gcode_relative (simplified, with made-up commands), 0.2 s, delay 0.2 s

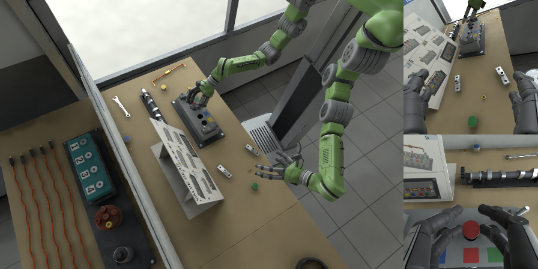R 617 -103 116, 70 10 -71, 14 -99 0, 23, tips 18 -19 147, 18 19 147, -18 21 147, -18 -20 147. L 441 347 192, 39 -76 -51, -91 -23 -35, 126, tips 18 74 147, 18 -74 147, -18 -74 147, -18 74 147. Base. Camera 866 548 1119, -20 -41 -89, -92 38 3

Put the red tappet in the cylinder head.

T1 G91 G1 X-0.5 Y-0.1 Z-6.3 A0.0 B0.0 C0.0 S23.0
